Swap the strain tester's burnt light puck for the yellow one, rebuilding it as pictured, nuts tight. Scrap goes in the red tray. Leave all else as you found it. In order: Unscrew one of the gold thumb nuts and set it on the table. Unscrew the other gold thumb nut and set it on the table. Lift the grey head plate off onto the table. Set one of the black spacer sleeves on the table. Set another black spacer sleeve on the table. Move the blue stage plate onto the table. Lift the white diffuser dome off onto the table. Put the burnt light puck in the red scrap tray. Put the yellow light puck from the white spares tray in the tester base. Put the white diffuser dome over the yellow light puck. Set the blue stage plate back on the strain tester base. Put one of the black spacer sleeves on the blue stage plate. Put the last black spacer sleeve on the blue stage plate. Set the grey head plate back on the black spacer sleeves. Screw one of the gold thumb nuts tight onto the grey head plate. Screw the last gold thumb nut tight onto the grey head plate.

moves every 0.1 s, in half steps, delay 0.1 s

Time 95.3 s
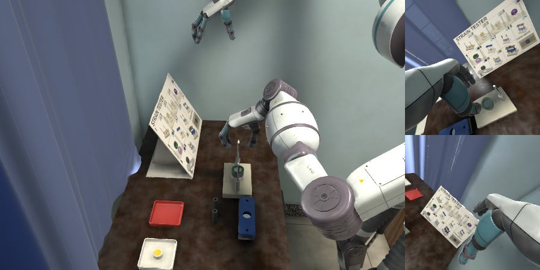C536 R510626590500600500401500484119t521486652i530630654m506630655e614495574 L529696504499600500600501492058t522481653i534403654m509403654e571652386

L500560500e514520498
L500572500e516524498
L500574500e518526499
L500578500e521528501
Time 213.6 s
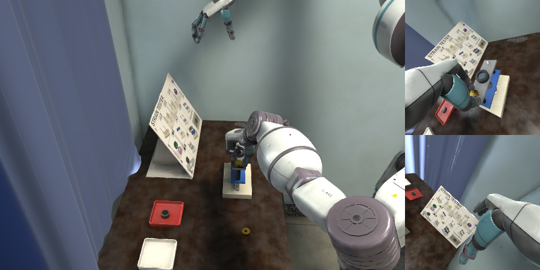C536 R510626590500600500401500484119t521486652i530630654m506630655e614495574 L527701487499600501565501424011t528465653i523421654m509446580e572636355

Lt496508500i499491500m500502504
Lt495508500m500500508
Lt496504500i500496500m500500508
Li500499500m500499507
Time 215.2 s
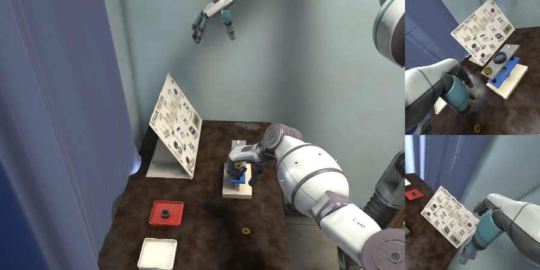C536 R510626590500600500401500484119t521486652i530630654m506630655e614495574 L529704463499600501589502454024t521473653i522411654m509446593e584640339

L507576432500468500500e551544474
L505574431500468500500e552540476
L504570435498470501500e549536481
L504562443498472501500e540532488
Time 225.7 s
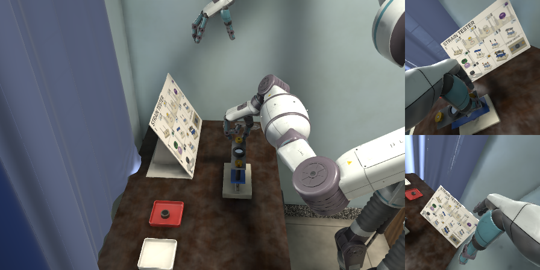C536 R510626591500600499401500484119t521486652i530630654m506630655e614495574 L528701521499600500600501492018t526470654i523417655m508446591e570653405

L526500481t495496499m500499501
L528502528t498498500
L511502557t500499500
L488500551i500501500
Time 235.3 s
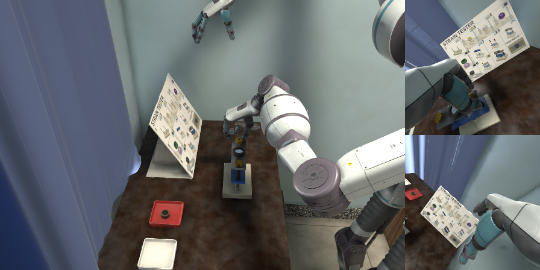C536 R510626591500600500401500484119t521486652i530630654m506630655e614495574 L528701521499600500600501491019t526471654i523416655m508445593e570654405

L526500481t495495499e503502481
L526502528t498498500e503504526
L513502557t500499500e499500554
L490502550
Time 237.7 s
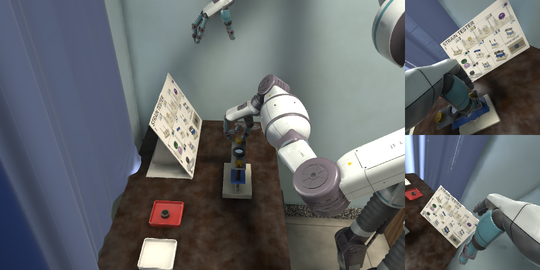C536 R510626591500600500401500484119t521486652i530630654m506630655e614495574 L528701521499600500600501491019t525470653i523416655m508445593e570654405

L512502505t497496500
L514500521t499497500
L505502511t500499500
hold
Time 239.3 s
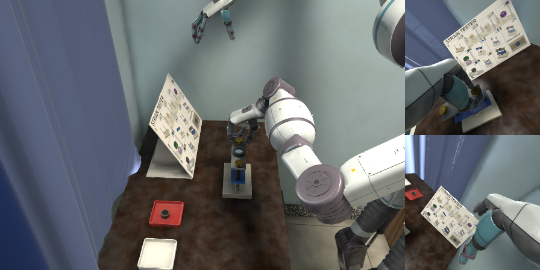C536 R510626590500600500401500484119t521486652i530630654m506630655e614495574 L532701520498600500600502492017t521467653i522414655m508445593e571655401

L472500520i500503499e494492518
L473500474e496494476
L489502443e501502448
L510500450e504506453
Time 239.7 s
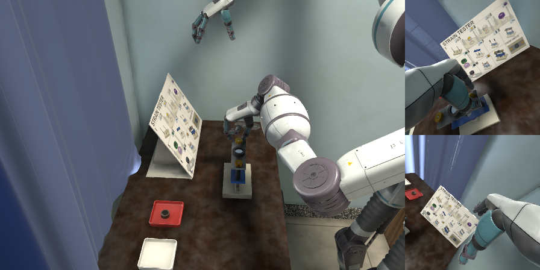C536 R510627591500600499401500484119t521486652i530630654m506630655e614495574 L528701521499600500600501492018t525470654i523417654m508445593e570654405

L526500479t496496499e506508482
L527500526500500500500e503506526
L511500557t500499500e499500554
L490502550i500501500e496494549
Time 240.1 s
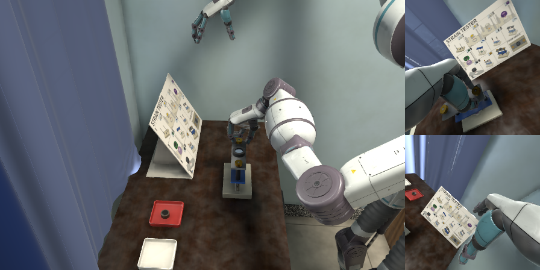C536 R510626590500600500401500484119t521486652i530630654m506630655e614495574 L532701519498600500600502492017t521467653i522415655m508445593e571655400

L474502519
L472500472
L487498441
L510500450
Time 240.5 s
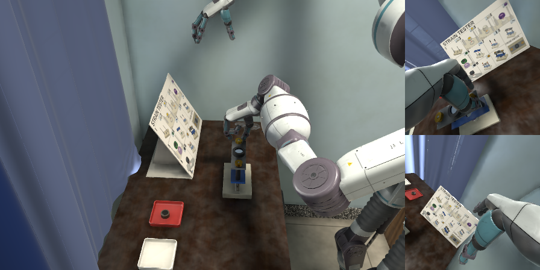C536 R510626591500600499401500484119t521486652i530630654m506630655e614495574 L528701521499600500600501492019t525470654i523417655m508445593e570654405

L526502481t496496499e503504481
L528502528e500500525
L511500557e499498554
L490500550i500501500e498494548
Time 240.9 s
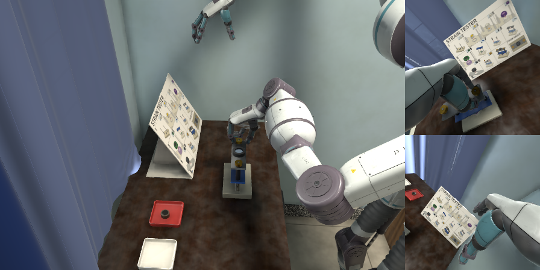C536 R510626590500600500401500484119t521486652i530630654m506630655e614495574 L532701519498600500600502492017t521467653i522414655m508445593e571655400

L473500517i500503500e494492518
L472498470i500501500e495494474
L487500441e499500447
L510500450t498499500
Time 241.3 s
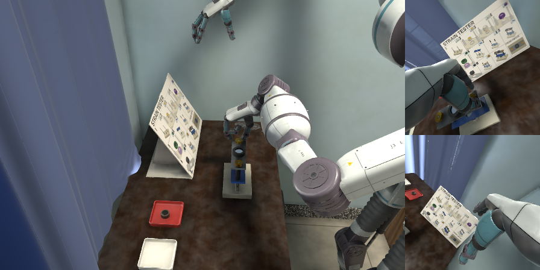C536 R510626591500600499401500484119t521486652i530630654m506630655e614495574 L528701521499600500600501492019t524470654i523417655m508445593e570654405

L526502481t497496499
L528502528
L513502557
L490500550i500501500
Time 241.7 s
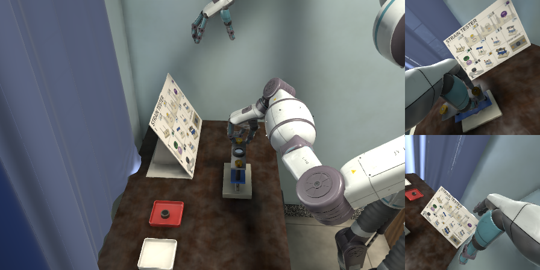C536 R510626590500600500401500484119t521486652i530630654m506630655e614495574 L532701519498600500600502492017t521467653i522415655m508445593e571655400

L473502517e492486518
L472500470e492488475
L485498444e497498449
L504502466e503506470
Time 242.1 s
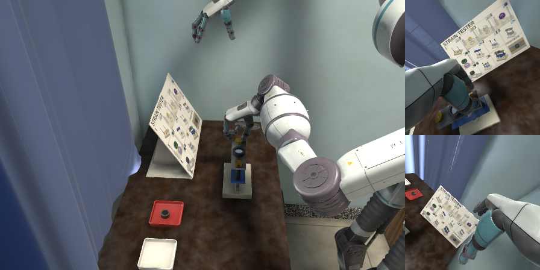C536 R510626591500600500401500484119t521486652i530630654m506630655e614495574 L528701521499600500600501492019t525470654i523417655m508445593e570653405

L511502503e503504505
L514500521
Lt500499500
hold
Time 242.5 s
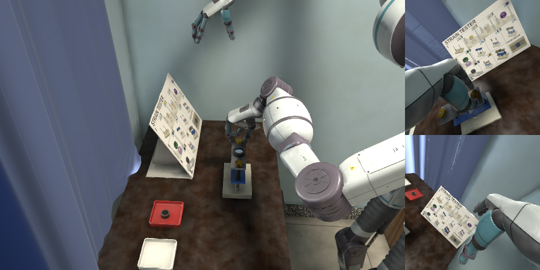C536 R510626590500600500401500484119t521486652i530630654m506630655e614495574 L530701520498600500600502492016t521467653i523417655m508445593e571654402

hold
hold
hold
hold
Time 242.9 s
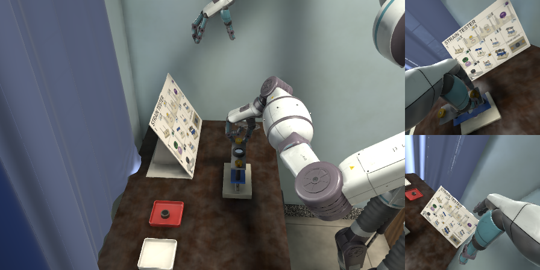C536 R510626590500600500401500484119t521486652i530630654m506630655e614495574 L530701520498600500600502492015t521467653i523417655m508445593e571654403

hold
hold
hold
L508500483
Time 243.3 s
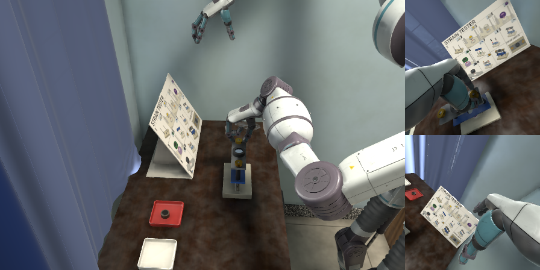C536 R510626591500600500401500484119t521486652i530630654m506630655e614495574 L530701520498600500600502492015t521467653i523417655m508445593e571654403

L514500474
L514502507
L508500546e498498548
L490500548e494490547
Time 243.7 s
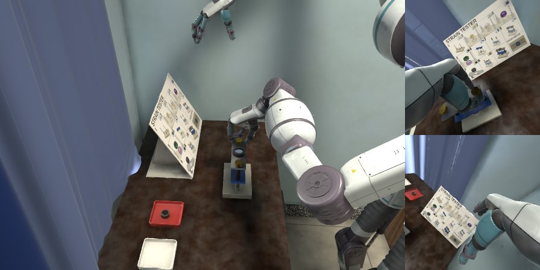C536 R510626590500600500401500484119t521486652i530630654m506630655e614495574 L532701520498600500600502492017t521467653i522414655m508445593e572655401

L473500522e492490518
L473500474e496494476
L487500443e501500446
L509500448e504504453
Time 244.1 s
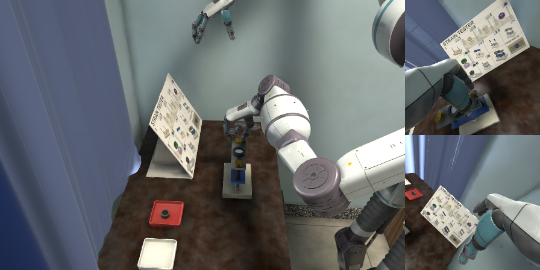C536 R510627591500600499401500484119t521486652i530630654m506630655e614495574 L528701521499600500600501492018t527469654i523417655m508445593e570654405

L525502477t493496500e505508480
L527502526500500500500t498498500e503508526
L511502557t500499500e499500554
L488500551t501500500
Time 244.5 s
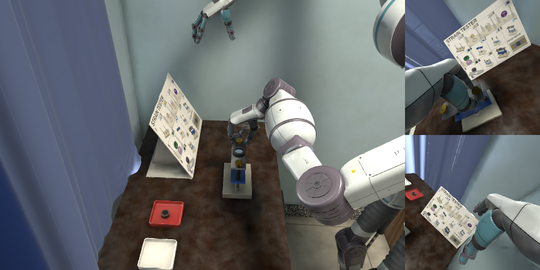C536 R510626589500600500401500484119t521486652i530630654m506630655e614495574 L532701519498600500600502493017t520467653i522414655m508445593e571655400

L474500519
L474500472
L487498441
L509498448
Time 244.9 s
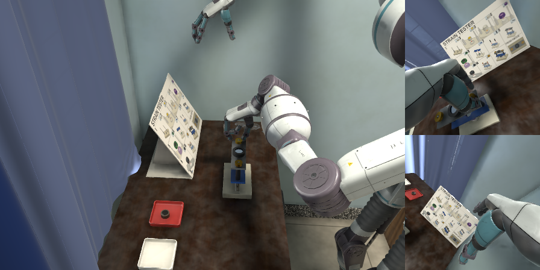C536 R510626591500600499401500484119t521486652i530630654m506630655e614495574 L528701521499600500600501492018t525470654i523417655m508445593e571654405

L526500479t495496499e503504479
L528502528e500500525
L512502555e499498552
L496500534
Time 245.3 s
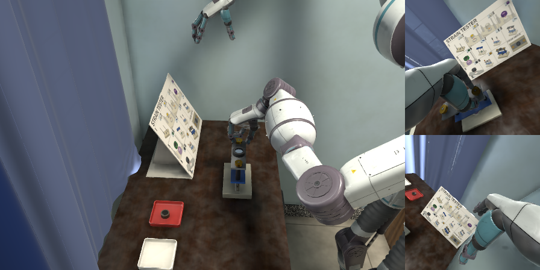C536 R510626590500600500401500484119t521486652i530630654m506630655e614495574 L532701519498600500600502493017t521467653i522414655m508445593e571655401

L486502493500498500500t500501500i500502499
L486498477500486500500
L496498485500474500500i500499500
L501500498500468500500
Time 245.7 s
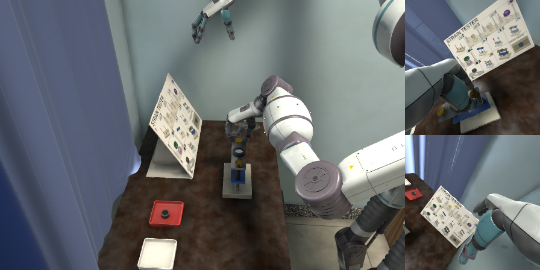C536 R510626590500600500401500484119t521486652i530630654m506630655e614495574 L530701520499600500600501499016t521468653i523417654m508445593e571655404

L501502504500468500500e507508535
L501502504498468501500e494490534
L501500502498470501500t500498500i500502500e488480532
L500500500500480500500t500494500i500505500
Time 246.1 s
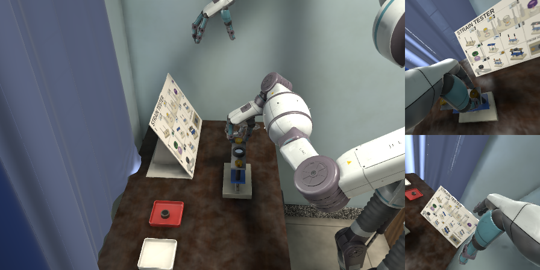C536 R510626591500600500401500484119t521486652i530630654m506630655e614495574 L530701520498600500597502523017t521468653i523416655m508445593e572656411

Li500505500
L499502498t500495500i500505500
L499500498498504501500t500499500i500501500
L500502500498516501500t501486496i502513496m500500498
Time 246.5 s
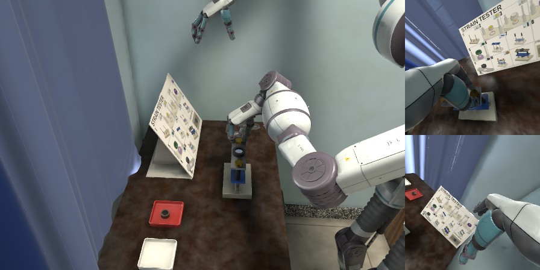C536 R510626590500600500401500484119t521486652i530630654m506630655e614495574 L530701520498600500596502528011t521464654i523420655m508445593e572655413

L500504500500530500500t502472490i504526490m500501496e487484466
L499504498500538500500t504464485i507535485
L499502498502540499500t503465486m500500496
L498504501502540499500t503465486i507535485m500500496
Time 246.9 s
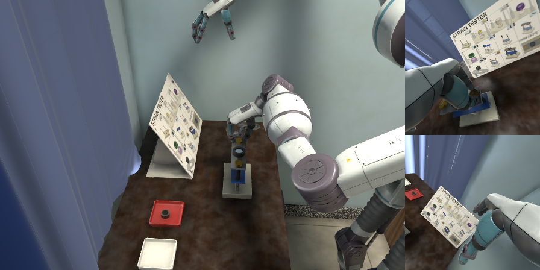C536 R510626590500600500401500484119t521486652i530630654m506630655e614495574 L530701520498600499600502507007t523461653i523422654m508446590e570652408

L498504501500538500500t502465486m500500496e487480458
L500506500500538500500m500500496
L498506501501540498500
L498506501501540498500t501465486m500500496
